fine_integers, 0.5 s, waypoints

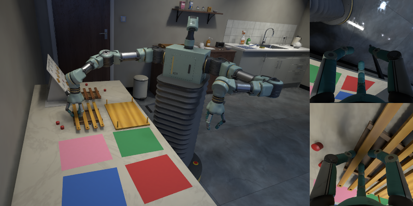R 582 -486 32, 0 0 -100, -76 65 0, 36, tips 0 -25 147, 23 13 146, -23 13 147. L 380 296 117, 0 0 -100, -26 97 0, 42, tips 0 29 147, 25 -15 147, -25 -14 147. Base. Camera 1427 391 693, -83 -35 -43, -43 90 9
58157,-48632,3227,13051,-28571,-24,3612,0,-2492,14686,2318,1332,14638,-2293,1336,14655,37999,29614,11737,4069,-31132,53,4180,0,2918,14652,2480,-1463,14663,-2481,-1448,14664,0,0,0

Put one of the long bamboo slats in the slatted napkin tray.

58157,-48646,2877,13063,-28577,0,1768,0,-1537,14408,1343,814,14349,-1261,780,14374,37965,29615,11750,4071,-31149,42,4190,0,2947,14676,2432,-1458,14653,-2477,-1420,14654,5,2,3
